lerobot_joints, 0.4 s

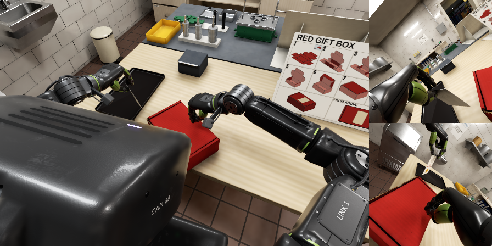R joints 81 31 -83 100 82 -46 1, 492 30 967, 7 16 -98, 39 90 18, 0, tips 17 50 121, 23 53 126, 6 45 122, -10 43 56, -22 42 51. L joints 44 77 -39 126 40 -48 49, 517 294 1048, 50 -7 -87, -85 15 -50, 9, tips 15 -31 125, 24 -55 126, 7 -55 126, -10 -40 66, -21 -39 60. Torso joints 406. Base. Camera 23 -121 1549, 59 25 -77, 32 -94 -5
{"right_j1.pos": 81.5, "right_j2.pos": 31.2, "right_j3.pos": -82.8, "right_j4.pos": 99.6, "right_j5.pos": 81.9, "right_j6.pos": -46.4, "right_j7.pos": 1.4, "right_grip.pos": 0, "right_thumb_x.pos": 16.8, "right_thumb_y.pos": 49.6, "right_thumb_z.pos": 121.1, "right_index_x.pos": 23.3, "right_index_y.pos": 53.3, "right_index_z.pos": 126.4, "right_middle_x.pos": 6.1, "right_middle_y.pos": 44.9, "right_middle_z.pos": 122.1, "right_ring_x.pos": -9.9, "right_ring_y.pos": 42.9, "right_ring_z.pos": 55.8, "right_little_x.pos": -21.7, "right_little_y.pos": 41.5, "right_little_z.pos": 51.1, "left_j1.pos": 44.4, "left_j2.pos": 76.5, "left_j3.pos": -38.8, "left_j4.pos": 126.0, "left_j5.pos": 40.1, "left_j6.pos": -48.3, "left_j7.pos": 48.9, "left_grip.pos": 9, "left_thumb_x.pos": 15.4, "left_thumb_y.pos": -31.4, "left_thumb_z.pos": 124.6, "left_index_x.pos": 23.8, "left_index_y.pos": -55.1, "left_index_z.pos": 125.9, "left_middle_x.pos": 6.7, "left_middle_y.pos": -55.2, "left_middle_z.pos": 125.7, "left_ring_x.pos": -9.6, "left_ring_y.pos": -40.2, "left_ring_z.pos": 66.1, "left_little_x.pos": -20.9, "left_little_y.pos": -39.2, "left_little_z.pos": 59.8, "t1.pos": 405.5, "forward.pos": 0.0, "left.pos": 0.0, "turn_left.pos": 0.0}

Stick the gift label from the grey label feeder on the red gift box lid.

{"right_j1.pos": 81.2, "right_j2.pos": 31.9, "right_j3.pos": -83.7, "right_j4.pos": 120.2, "right_j5.pos": 64.7, "right_j6.pos": -51.4, "right_j7.pos": 26.9, "right_grip.pos": 0, "right_thumb_x.pos": 18.7, "right_thumb_y.pos": 70.7, "right_thumb_z.pos": 109.1, "right_index_x.pos": 19.0, "right_index_y.pos": 34.2, "right_index_z.pos": 117.4, "right_middle_x.pos": 4.8, "right_middle_y.pos": 35.2, "right_middle_z.pos": 116.8, "right_ring_x.pos": -10.0, "right_ring_y.pos": 43.2, "right_ring_z.pos": 55.6, "right_little_x.pos": -21.4, "right_little_y.pos": 41.5, "right_little_z.pos": 51.1, "left_j1.pos": 44.4, "left_j2.pos": 76.4, "left_j3.pos": -38.8, "left_j4.pos": 125.8, "left_j5.pos": 40.0, "left_j6.pos": -48.2, "left_j7.pos": 48.9, "left_grip.pos": 0, "left_thumb_x.pos": 17.4, "left_thumb_y.pos": -53.0, "left_thumb_z.pos": 117.5, "left_index_x.pos": 21.7, "left_index_y.pos": -45.7, "left_index_z.pos": 121.7, "left_middle_x.pos": 5.5, "left_middle_y.pos": -46.0, "left_middle_z.pos": 120.5, "left_ring_x.pos": -9.7, "left_ring_y.pos": -40.2, "left_ring_z.pos": 63.1, "left_little_x.pos": -20.9, "left_little_y.pos": -39.2, "left_little_z.pos": 57.8, "t1.pos": 406.1, "forward.pos": 0.0, "left.pos": 0.0, "turn_left.pos": 0.0}
